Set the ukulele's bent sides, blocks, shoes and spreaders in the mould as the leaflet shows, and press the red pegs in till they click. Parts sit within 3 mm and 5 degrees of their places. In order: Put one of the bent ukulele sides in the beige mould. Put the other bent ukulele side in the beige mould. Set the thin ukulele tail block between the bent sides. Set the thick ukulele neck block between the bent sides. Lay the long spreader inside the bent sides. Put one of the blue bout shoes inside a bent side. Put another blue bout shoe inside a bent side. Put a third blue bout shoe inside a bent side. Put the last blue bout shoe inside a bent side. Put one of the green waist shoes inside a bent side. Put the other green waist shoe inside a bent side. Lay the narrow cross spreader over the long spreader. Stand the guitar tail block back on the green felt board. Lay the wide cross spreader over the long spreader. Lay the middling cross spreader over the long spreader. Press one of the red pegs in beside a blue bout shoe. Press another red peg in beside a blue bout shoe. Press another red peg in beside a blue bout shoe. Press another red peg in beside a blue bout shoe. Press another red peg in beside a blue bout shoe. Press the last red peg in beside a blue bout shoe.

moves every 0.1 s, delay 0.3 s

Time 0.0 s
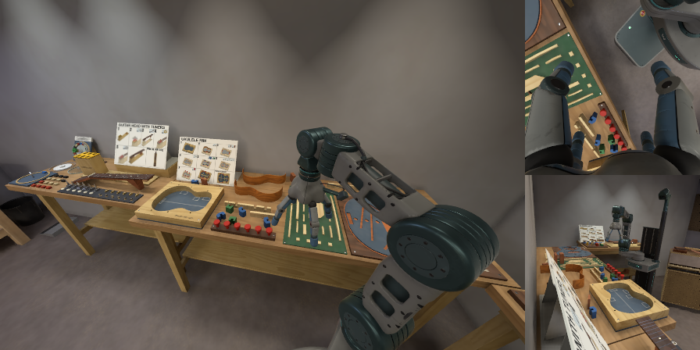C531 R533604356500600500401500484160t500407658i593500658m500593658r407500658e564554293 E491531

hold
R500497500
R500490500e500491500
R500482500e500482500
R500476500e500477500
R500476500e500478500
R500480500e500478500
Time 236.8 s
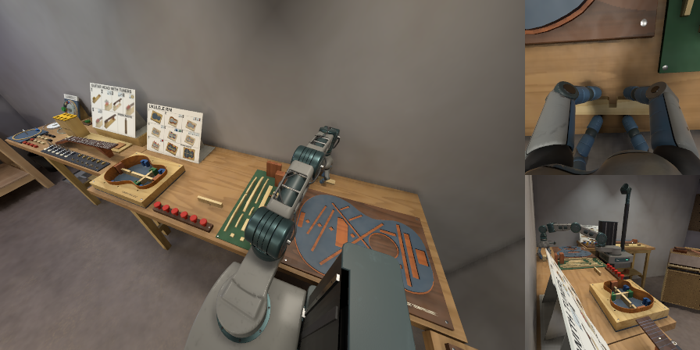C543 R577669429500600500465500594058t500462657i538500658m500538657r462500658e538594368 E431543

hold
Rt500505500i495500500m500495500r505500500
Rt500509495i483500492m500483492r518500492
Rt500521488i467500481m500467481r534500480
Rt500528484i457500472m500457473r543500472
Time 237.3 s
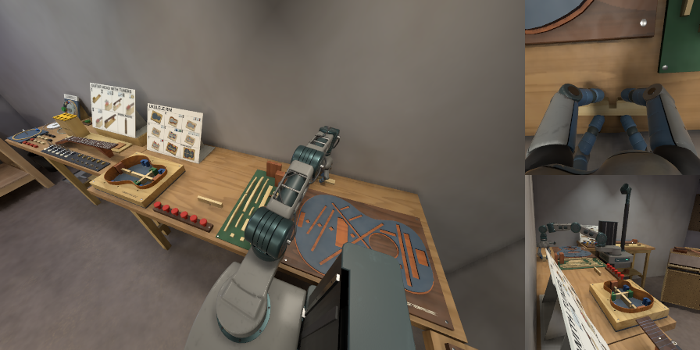C543 R577669429500600500465500594045t500469658i532500658m500533658r467500659e538594368 E431543

Rm500458472r543500472
Rm500458473
hold
hold
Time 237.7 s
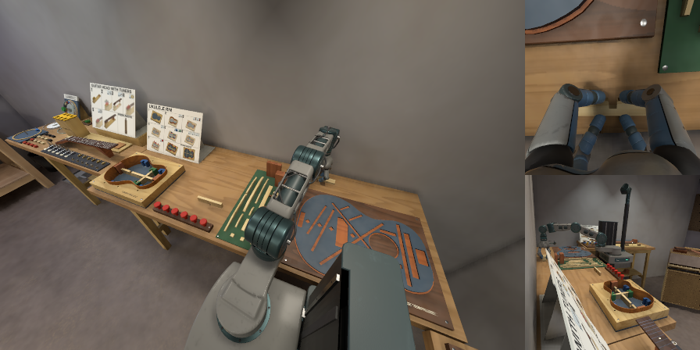C543 R577669429500600500465500594041t500471656i529500657m500530657r470500657e538594368 E431543

R500489500
R500478499
R499468498
R498463495
R495463489
R493467481e494464481
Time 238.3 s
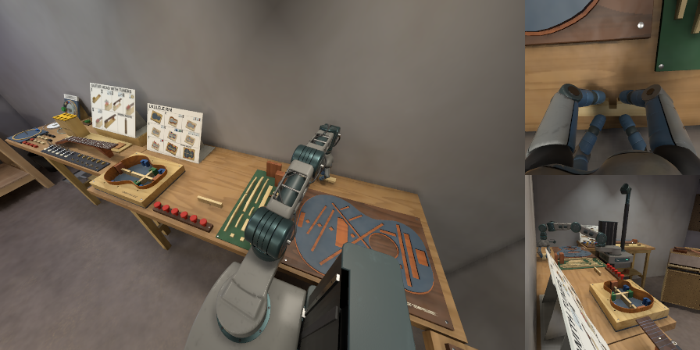C543 R577664429500600500465500594040t500471656i529500657m500530657r470500657e538593368 E431543

R489471473e491457474
R488474466e486457470
R485476463500500501500e482460469
R484477462e481465468
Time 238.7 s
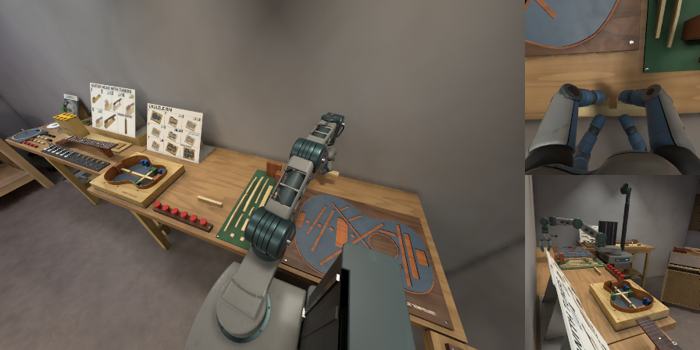C543 R575650424501600500465500594040t500471656i529500657m500530657r470500657e536582363 E431543

R485477462e481470468
R486477463e482476469
R488481470e485482475
R491487478e490489482
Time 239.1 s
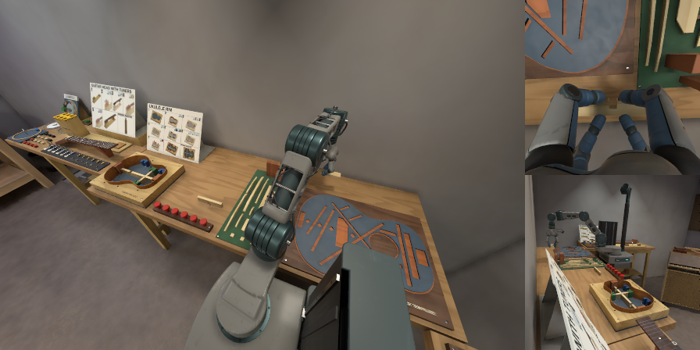C543 R570640410500600501465499594040t500471656i529500657m500530657r470500657e529565350 E431543

R495493489
hold
hold
hold
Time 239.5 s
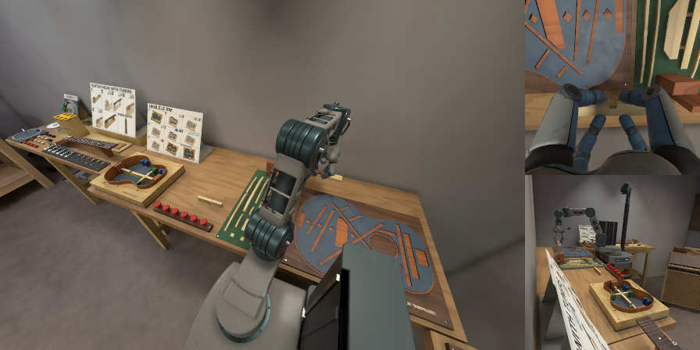C543 R565632397500600501465499594040t500471656i529500657m500530657r470500657e522556339 E431543

hold
R495491500500501500500t500525487m499458472
R486483500500502500500
R467486501500505500500
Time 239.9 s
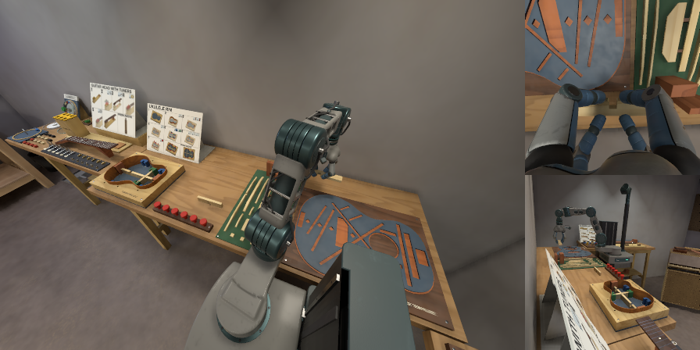C543 R564631396500600500465500594040t500471656i529500657m500530657r470500657e522556338 E431543

R449495502499508500500
R438502503499511500500
R435505503500513500500
R435506502500514500500
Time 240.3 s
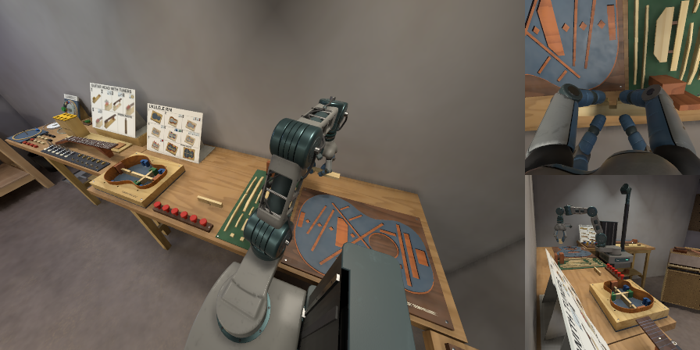C543 R558627396500600501468499595040t500471656i529500657m500530657r470500657e517555336 E431543

R435506502500514501500
R434507502500515501500
R435507503500516501500
R434506503500517501500
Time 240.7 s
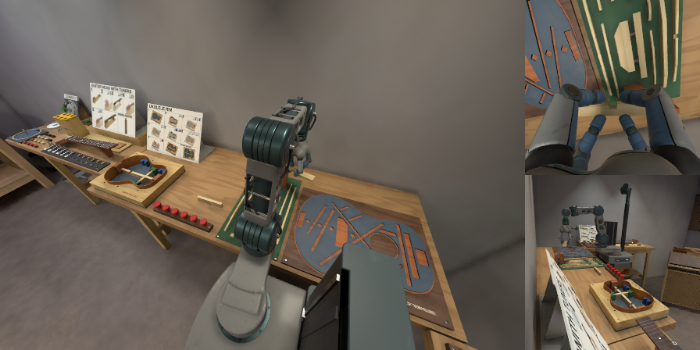C543 R531628398501600500486500599040t500471656i529500657m500530657r470500657e501552332 E431543

R435506503500517501500
R435507502500517501500
R435507502500518500500e476500501
R435506503500518500500
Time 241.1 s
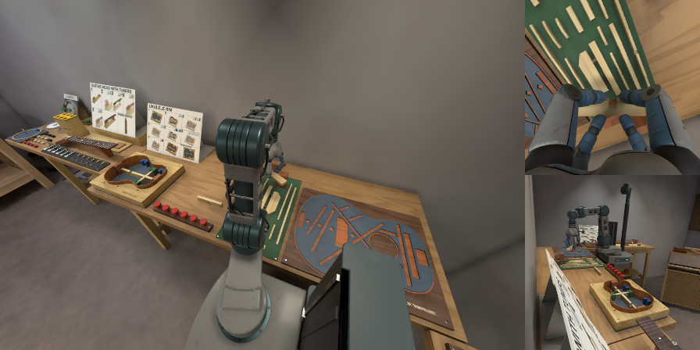C543 R504631399500600501509499600040t500471656i529500657m500530657r470500657e488551330 E431543

R436506503500518501500
R437506503500517501500
R438506502500517501500
R440506502500516501500
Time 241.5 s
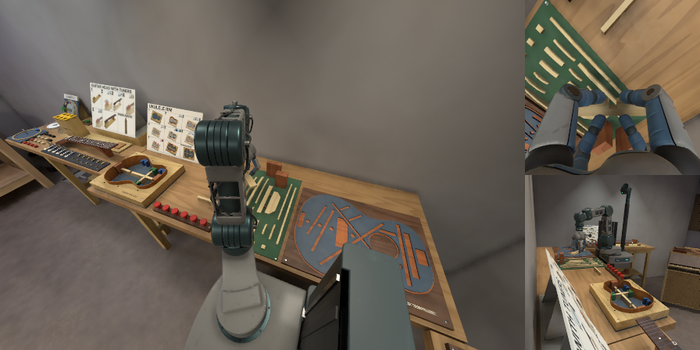C543 R476634400501600500534500594040t500471656i529500657m500530657r470500657e477551330 E431543

R441506503501516501500
R442506503501515500500
R443506502500515500500
R444505502500514501500
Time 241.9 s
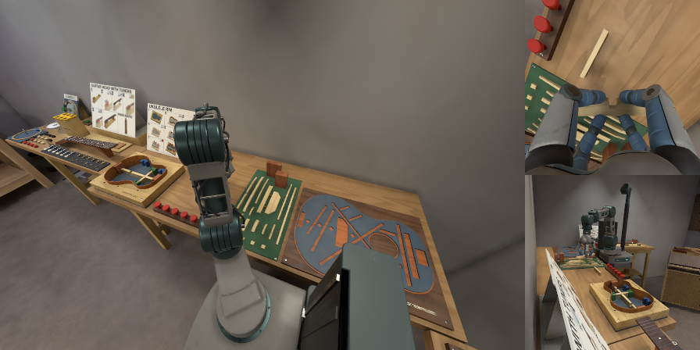C543 R450637401500600500557500582040t500471656i529500657m500530657r470500657e465552333 E431543

R446505502501513501500
R447505502501512501500
R447506502500511501500
R449505503500511501500
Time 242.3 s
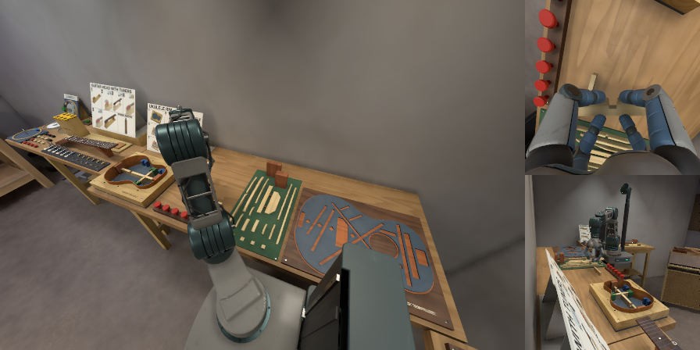C543 R426639402501600499573500568040t500471656i529500657m500530657r470500657e453556338 E431543

R450505502501510500500t500524488i459500473m499458472r543500472
R451505502501509500500
R452505502501508501500m499458471
R459504502500507501500m499458471
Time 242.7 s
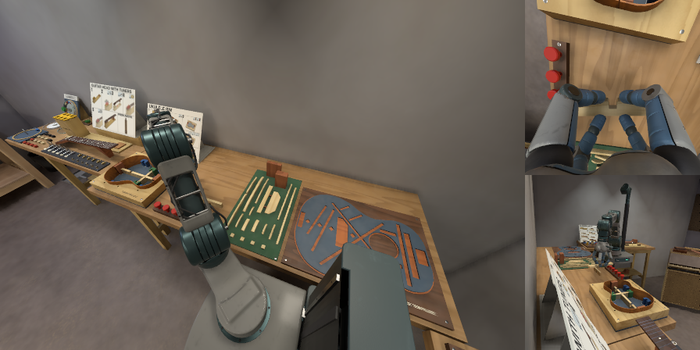C543 R404642403500600499584500555040t500471656i529500657m500530657r470500657e440562343 E431543

R469503501500505501500m499458472
R482502501m499458472
Rm499458472r543500471
Rm499458472
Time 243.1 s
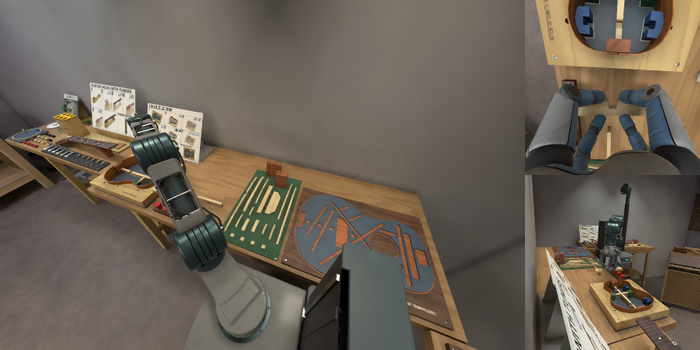C543 R385644404500600500590500544040t500471656i529500657m500530656r470500657e428571347 E431543

Rm499458472
Rm499458471
Rm499458471 B502500500
Rm499458472 B510500500
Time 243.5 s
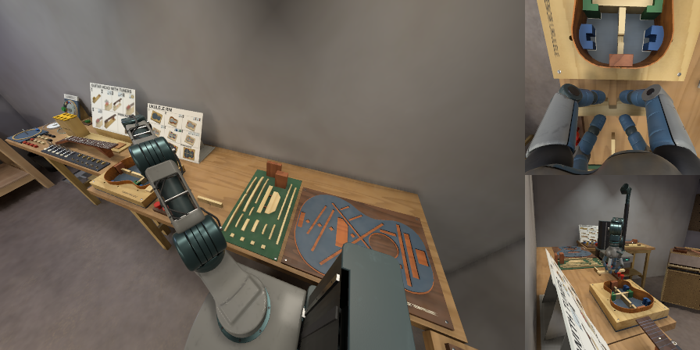C543 R380644404500600500591500542040t500471656i529500657m500530657r470500657e425574348 E431543

Rm499458472 B520500499
R498501500500500499500m499458471 B531500499
Rm499458471 B540500499
Rm499458471 B549500498
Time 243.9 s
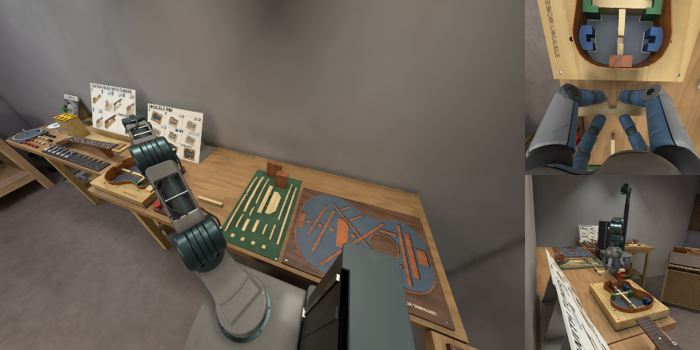C543 R380644405499600500591501542040t500471656i529500657m500530656r470500657e424574348 E431543

Rm499458471 B556500498
R499501501m499458471 B561500498
Rm498458471 B565500498
Rm498458471 B567500497
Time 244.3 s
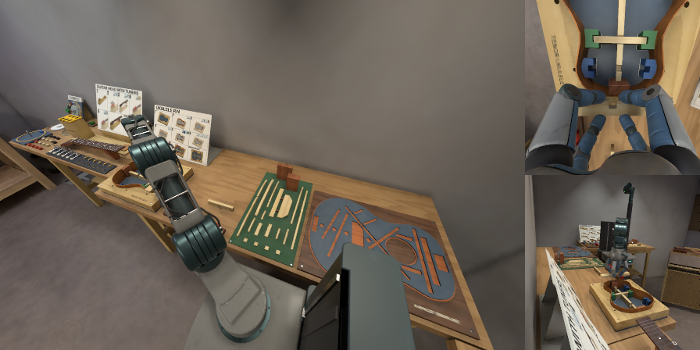C543 R380644404500600500591500542040t500471656i529500657m500530656r470500657e424574348 E431543

Ri459500472m498458471 B567500497
Rm498458471 B564500497
Rm498458471 B561500498
Rt500524489m498458472 B556500498
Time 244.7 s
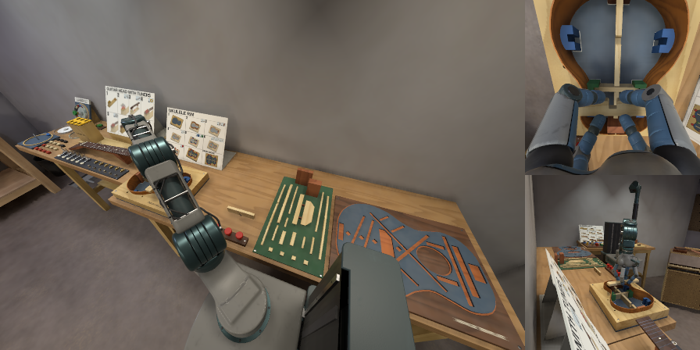C543 R380644404500600500591500542040t500471656i529500657m500530656r470500657e425574348 E431543

Rm498458472 B549500498
Rm498458472 B540500498
Rm498458471 B531500499
Rm498458471 B521500500
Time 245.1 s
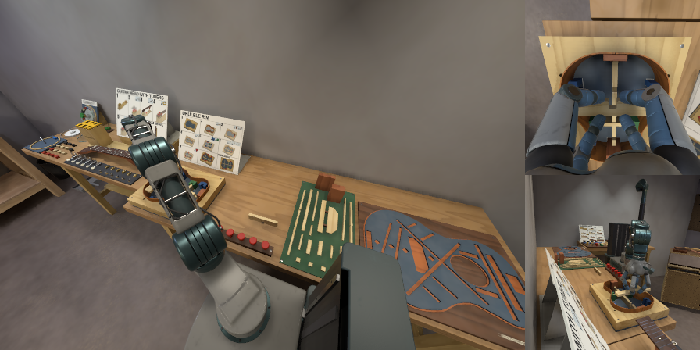C543 R380644404500600500591500542040t500471656i529500657m500530656r470500657e425574348 E431543

Rm498458471 B511500500
Rm498458471
Rm498458471
Rm498458471
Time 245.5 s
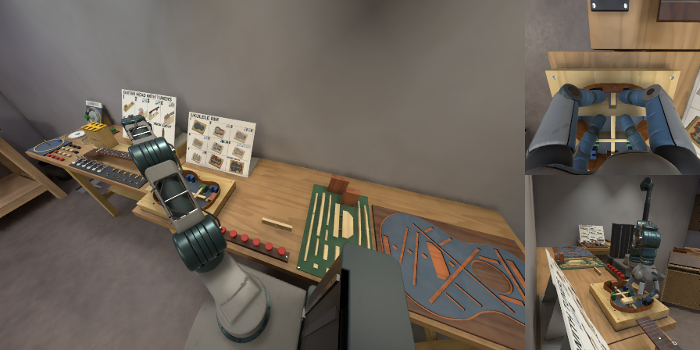C543 R380645404500600500591500542040t500471656i529500657m500530656r470500657e425574348 E431543

Rm498458471
Rm498458472
Rm498458472
Rm498458472
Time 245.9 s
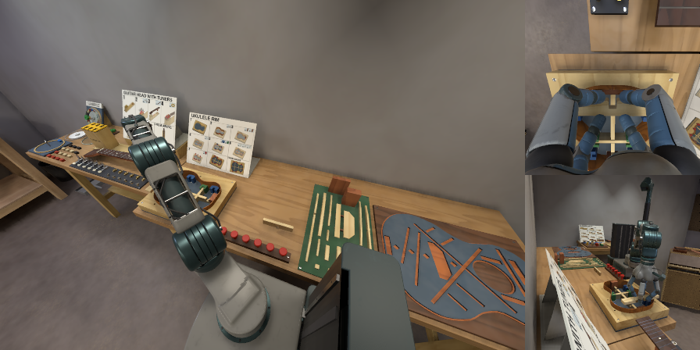C543 R380644405500600500591500542040t500471656i529500657m500530656r470500657e425574348 E431543

Rm498458472
Rm498458472
Rm498458472
R499502500m498458472
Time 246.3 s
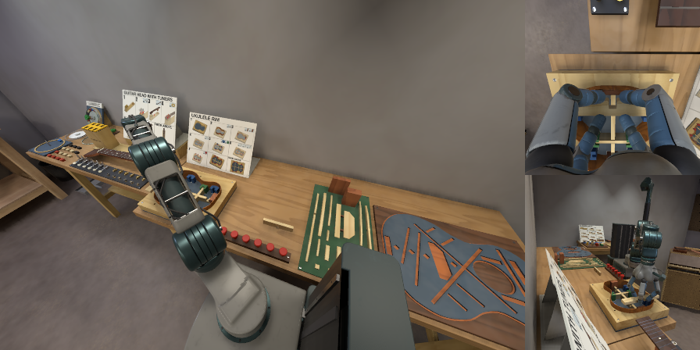C543 R380644405500600500591500542040t500471656i529500657m500530656r470500657e425574348 E431543

R497508502m498458472
R495512503m498458472
R496509502m498458472
Rm498458472
Rm498458472
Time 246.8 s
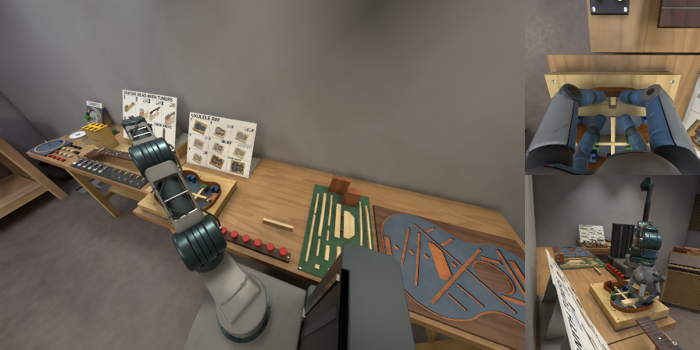C543 R379646405500600500591500542040t500471656i529500657m500530656r470500657e424575349 E431543

Rm498458472
Rm498458472
R500501500m498458472
R499504500m498458472
R498506500499500499500m498458472
R499505500m498458472
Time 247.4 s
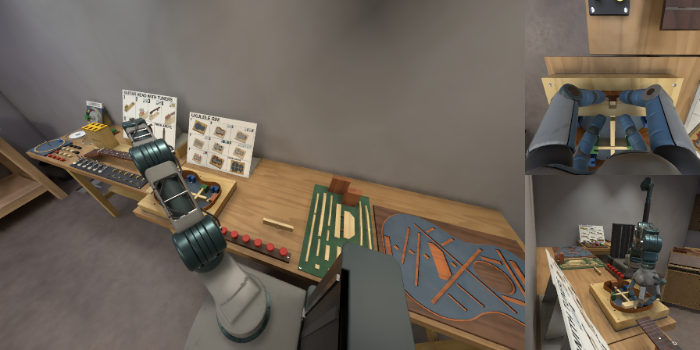C543 R378648405500600500591500542040t500471656i529500657m500530656r470500657e423576349 E431543

R500504500m498458472
R500503500m498458472
R500503500m498458472
R500503500t500523489m498458471
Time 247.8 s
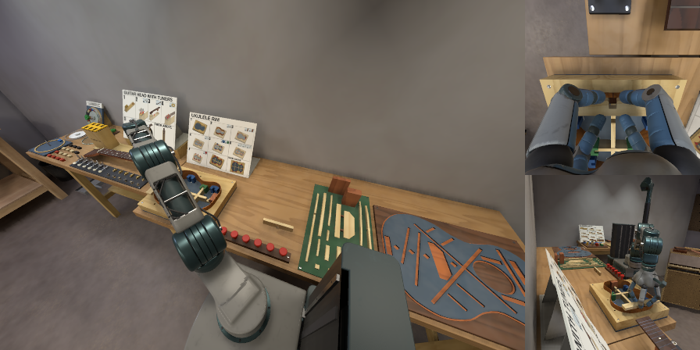C543 R378650405501600499591499542040t500471656i529500657m500530656r470500657e423578350 E431543

R500501500m498458471
Rm498458472
Rm498458472
Rm498458471
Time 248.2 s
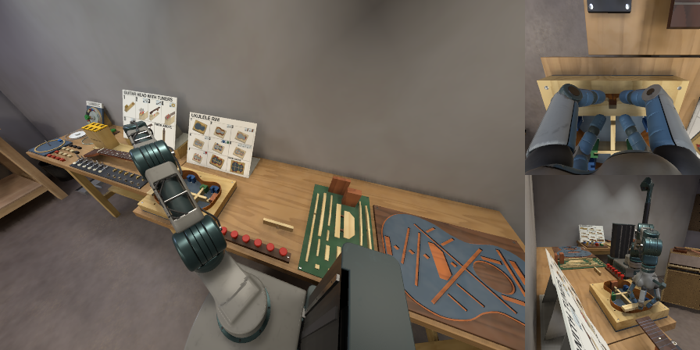C543 R378651405501600499591499542040t500471656i529500657m500530656r470500657e422578350 E431543

Rt500518492i467500481m498466480r534500480
Rt500506498i488500495m499488495r513500495
Rt500499500i501500500m500501500r499500500
Rt500497500i503500500m500503500r497500500
Rt500495500i504500500m500504500r496500500
Rt500494501i507500500m500505500r494500500
Rt500493501i507500500m500505500r494500500
Rt500497501i505500500r496500500
Ri501500500r499500500
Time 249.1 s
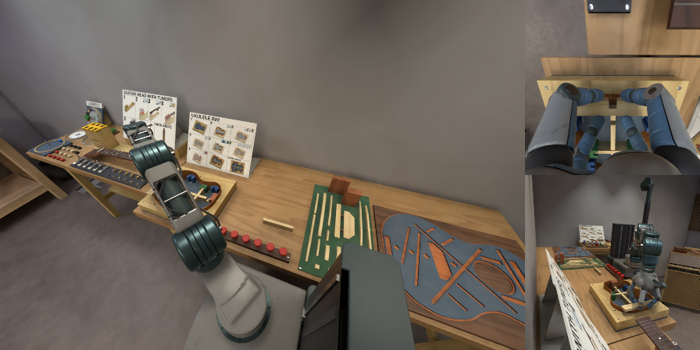C543 R378651405501600499591499542048t500467656i533500657m500534657r466500657e422578350 E431543

hold
hold
R500489499
R500479498501498499500
R501480496506490497500
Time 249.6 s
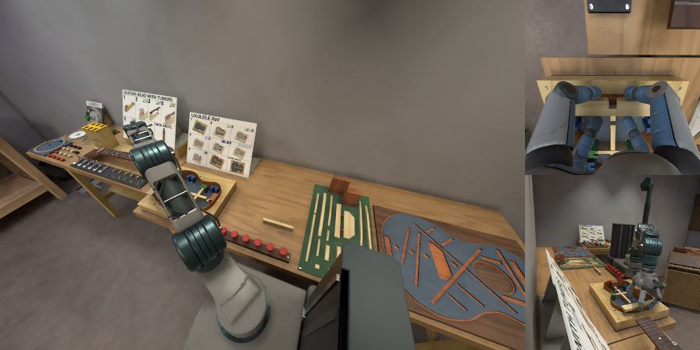C543 R378651405501600499591499542058t500462657i539500657m500539657r461500657e422578350 E431543

R502488494512482495500
R504492491515477495500
R506494490516476495500
R507497490516477497500
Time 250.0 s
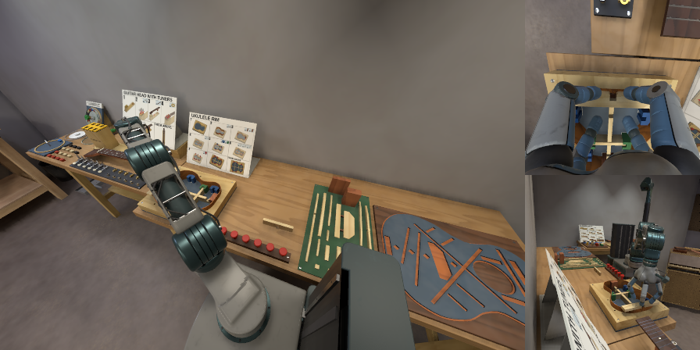C543 R378645405503600505586495550058t500462657i538500657m500539657r461500657e422576347 E431543

R505499491516477498500
R505499491516477500500
R506499492516477502500
R506499492515477505500
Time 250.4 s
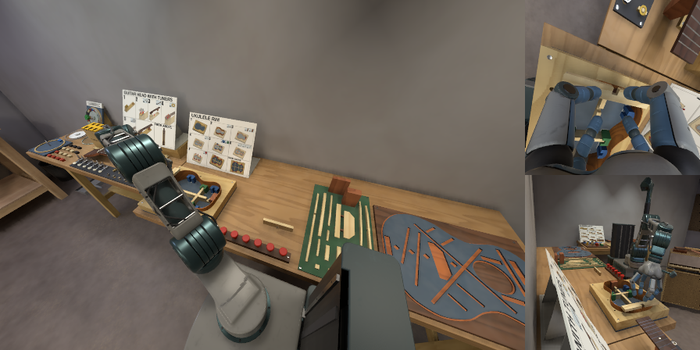C543 R380643402502596528565478573058t500462657i538500657m500539657r461500657e425564335 E431543

R506500492514477506500
R506501492514478507500
R506501493513477508500
R506501493512477510500
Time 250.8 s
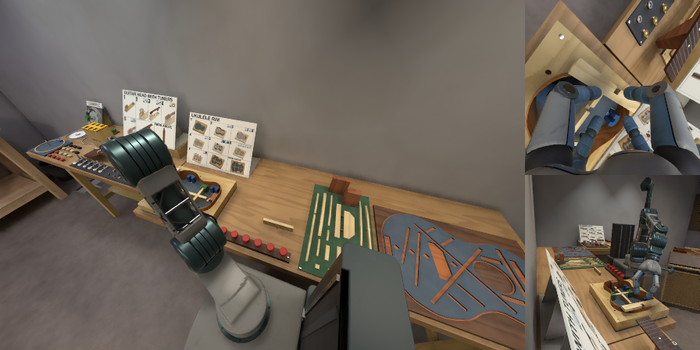C543 R382642399485587547540461583058t500462657i538500657m500539657r461500657e436555324 E431543

R507501494510477511500
R506502493509477512500
R506502493508477513500
R507502494507477515500
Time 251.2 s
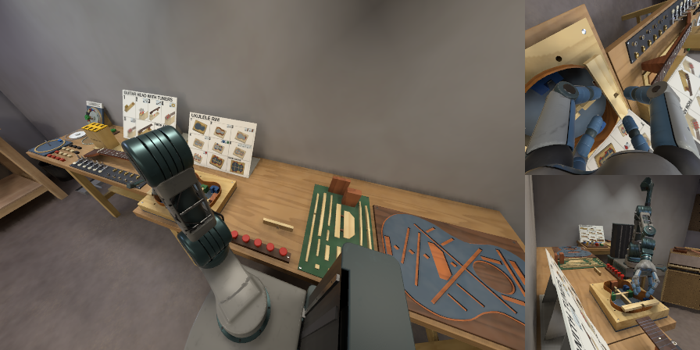C543 R383642396458574553517449584058t500462657i538500657m500539657r461500657e449551320 E431543

R507503494505477515500
R507506495504480513500
R505507496502485510500
R503505498501491506500
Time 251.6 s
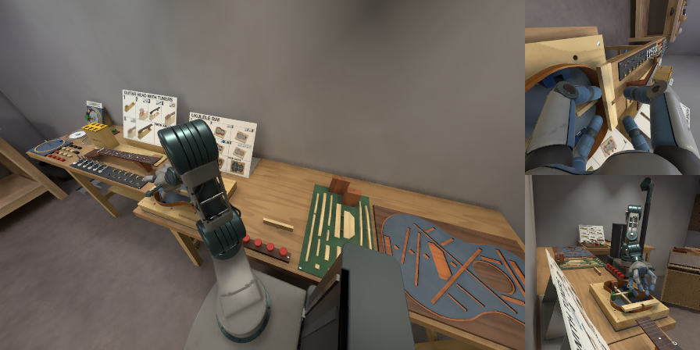C543 R385643393430557543500440580058t500462657i538500657m500539657r461500657e461551328 E431543

R501502500500496503500
hold
hold
R500501500
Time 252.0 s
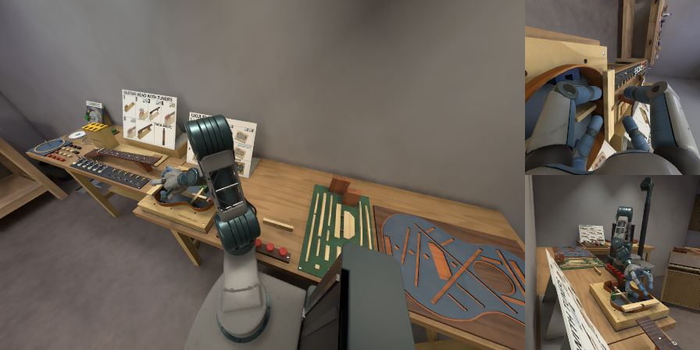C543 R387644391418547531493437577058t500462657i538500657m500539657r461500657e468556344 E431543

hold
R498503500t500505500i496500500m500491500r504500500
R495508502
R492512503t500505500m500496500r504500500
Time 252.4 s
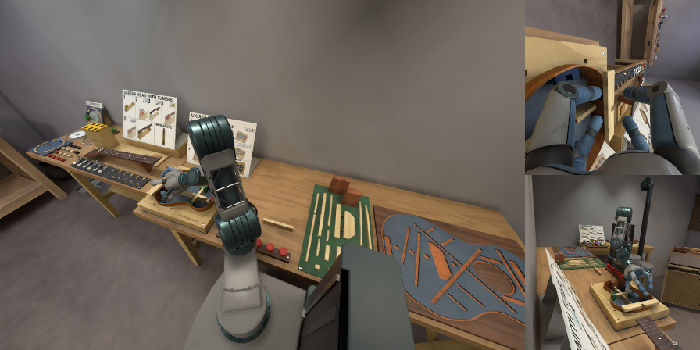C543 R387645391417547531493437578058t500462657i538500657m500539657r461500657e468556345 E431543

R491513504t500505500i496500500m500496500r504500500
R490512504500501500500r504500500
R489510504i496500500r504500500
R488508504t500502500i499500500r502500500
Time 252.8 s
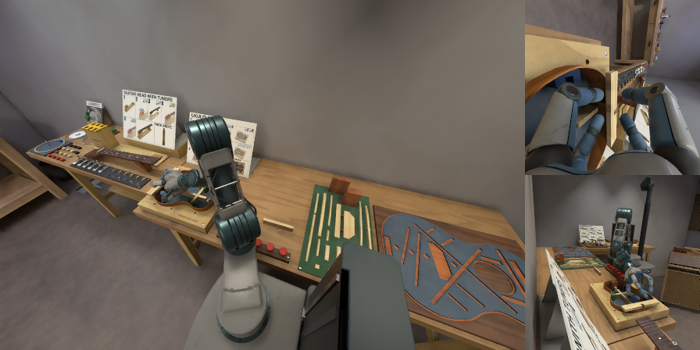C543 R384648392417547530493437578046t500467657i535500657m500532657r465500657e466558348 E431543

R489507504t500507498i491500497m500491497r509500497
R492505503t500502499i498500499m500498499r503500499
Rt500498501i500500501m500502501r500500501
R499500500t500496501
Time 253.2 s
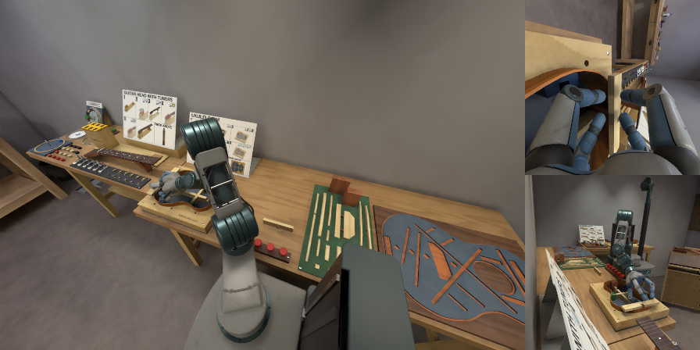C543 R380652394417547531494437578039t500471657i531500657m500529657r469500657e460561352 E431543

R500500500
hold
hold
hold
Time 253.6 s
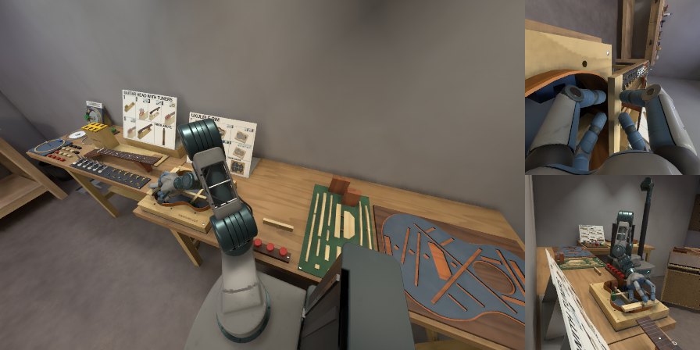C543 R378653394417547531494437578039t500471657i530500657m500529657r471500657e458562353 E431543

Rt500504500i495500500m500495500r505500500
hold
Rt500504500i495500500m500495500r505500500
Rt500505500i495500500m500495500r505500500
Ri495500500m500496500r504500500
Rt500502499i496500498m500496498r504500498
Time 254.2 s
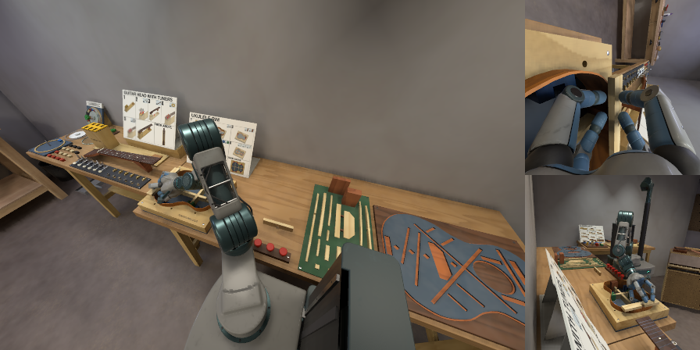C543 R378653394417547531494437578033t500474657i527500657m500526657r474500658e458562353 E431543

Rt500504498i492500496m500492496r508500496
Rt500506497i489500495m500489495r511500495
Rt500507498i489500496m500488496r512500496
Rt500506497i489500495m500487495r512500495
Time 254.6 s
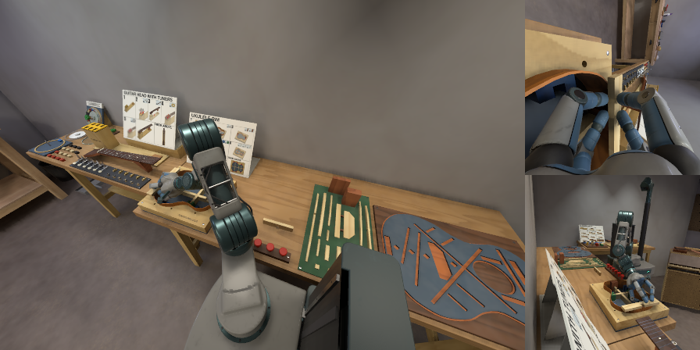C543 R378653394417547531494437578026t500477657i523500658m500523658r478500658e458562353 E431543

Rt500506497i488500495m500486494r512500495
Rt500507497i487500494m500485493r512500494
Ri486500493m500484492r513500493
Rt500508497i485500493m500482491r514500493
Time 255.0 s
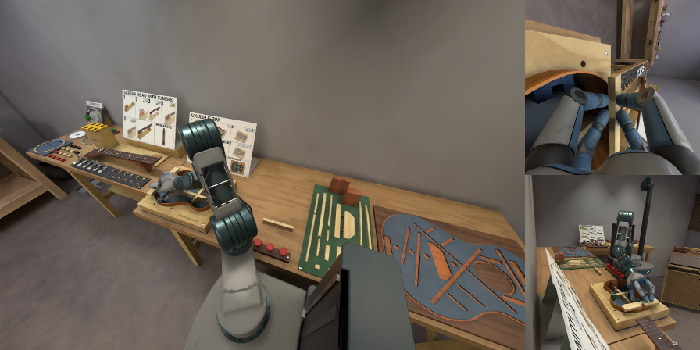C543 R378653394417546531494437578022t500480656i521500657m500521657r481500657e458562353 E431543

R501499500t500508496i484500492m500481490r515500492
R501496500t500509496i483500492m500480490r516500492
R501491499i482500491m500480489r517500491
R500487499t500510495i481500490m500480489r518500490
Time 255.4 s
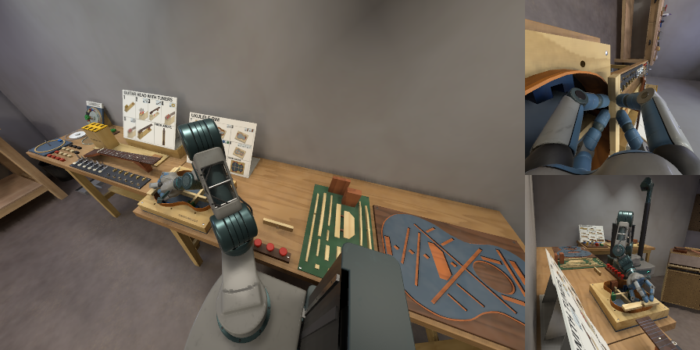C543 R378653394417546531494437578021t500481656i520500656m500521657r482500656e458562353 E431543

R500483500m500480489r519500490
R500481500t500511495i480500489m500479488r520500489
R500480500t500511495i479500488m500478487r521500488
R499482500t500512494i478500487m500477486r522500487
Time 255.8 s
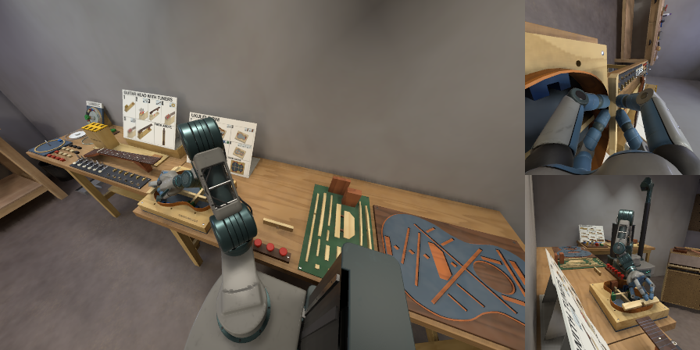C543 R378650394417547531494437578018t500482655i519500656m500519656r482500656e460560350 E431543

R499489500i477500486m500476485r523500486
Rt500513493i476500485m500475484r524500486
Ri475500485m500474484
Rt500514493i474500484m500473483r526500485
